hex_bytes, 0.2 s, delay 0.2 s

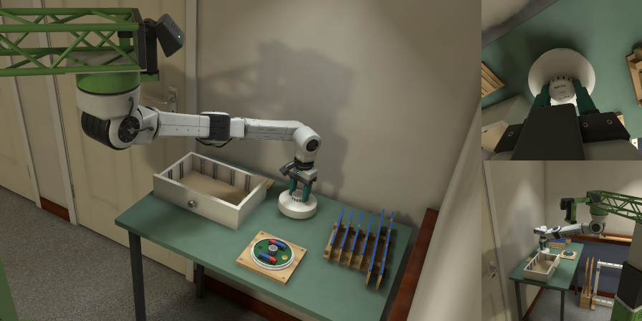R 269 942 1322, 1 100 0, 72 0 -69, 48. Base. Camera 1826, 3 52 85, 100 -6 0

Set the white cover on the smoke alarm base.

60F8C6735800800800A6D800800800
